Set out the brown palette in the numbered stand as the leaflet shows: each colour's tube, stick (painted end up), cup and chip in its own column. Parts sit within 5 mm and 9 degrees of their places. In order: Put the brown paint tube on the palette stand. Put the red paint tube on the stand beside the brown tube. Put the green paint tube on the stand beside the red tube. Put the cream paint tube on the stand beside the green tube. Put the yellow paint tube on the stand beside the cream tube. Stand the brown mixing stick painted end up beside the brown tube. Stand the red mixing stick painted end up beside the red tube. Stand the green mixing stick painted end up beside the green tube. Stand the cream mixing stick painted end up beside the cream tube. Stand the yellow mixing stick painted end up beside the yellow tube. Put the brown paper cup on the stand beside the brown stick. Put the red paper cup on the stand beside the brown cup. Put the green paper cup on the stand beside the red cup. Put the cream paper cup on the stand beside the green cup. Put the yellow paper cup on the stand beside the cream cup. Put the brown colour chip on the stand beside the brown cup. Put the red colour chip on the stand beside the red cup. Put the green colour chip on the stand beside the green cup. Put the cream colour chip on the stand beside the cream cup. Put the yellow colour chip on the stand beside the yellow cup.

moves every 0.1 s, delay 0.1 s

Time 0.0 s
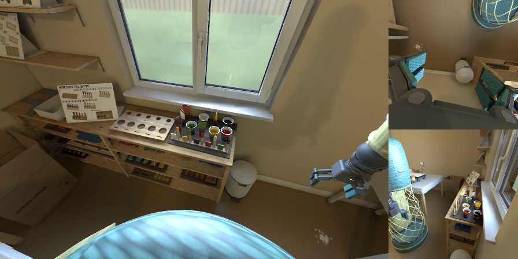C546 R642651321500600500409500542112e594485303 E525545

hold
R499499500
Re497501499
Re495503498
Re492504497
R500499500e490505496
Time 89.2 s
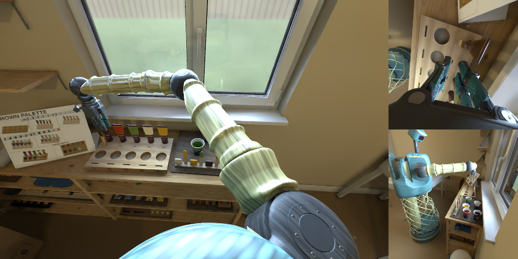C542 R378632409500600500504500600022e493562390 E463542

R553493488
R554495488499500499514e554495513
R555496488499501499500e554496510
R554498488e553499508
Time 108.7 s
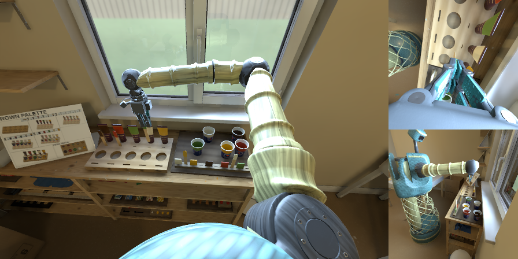C542 R437621401501600499505501600001e557554399 E463542

R451518515
R456521515
R468523512e468514500
R482524507e482514500
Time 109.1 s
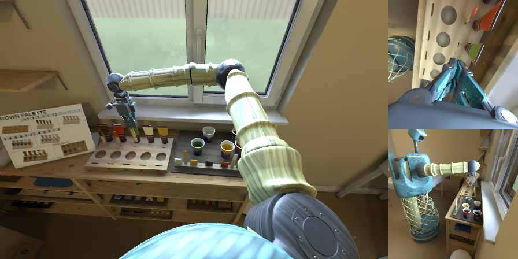C542 R416628408500600499505501600001e535557400 E463542

R493520503e491512501
R499514501
R500508500
R500506500
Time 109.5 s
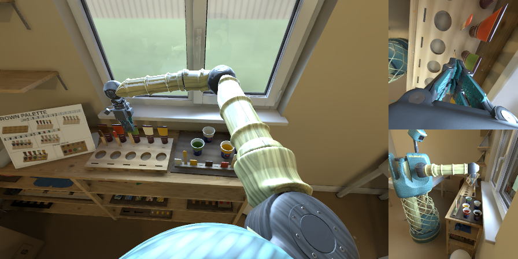C542 R410637409500600499505501600001e530562400 E463542

R500503500
hold
hold
hold
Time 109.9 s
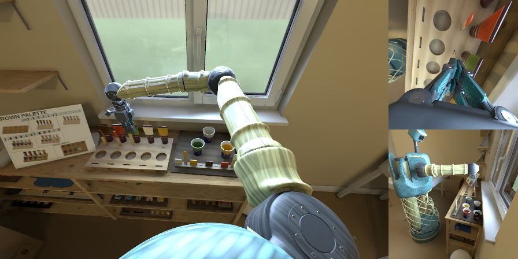C542 R411638409499600500505500600001e530563400 E463542

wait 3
R500500500
R500503500
R500505500500499500500
R500505500
R500504500
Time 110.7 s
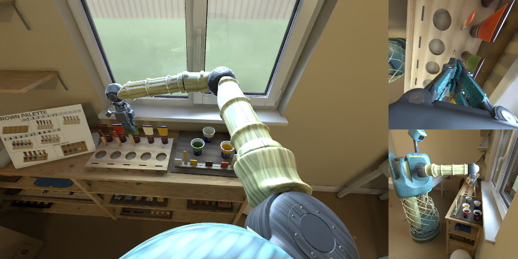C542 R411640410499600499504501600001e530564400 E463542

R500504499
R500505499
R500505500
R499505500
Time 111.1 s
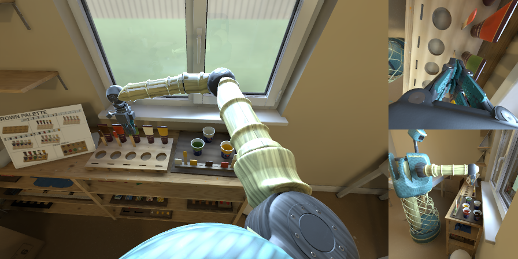C542 R411642409500600500504500600001e530565400 E463542

R499505500
R500505499
R500505499
R500505500
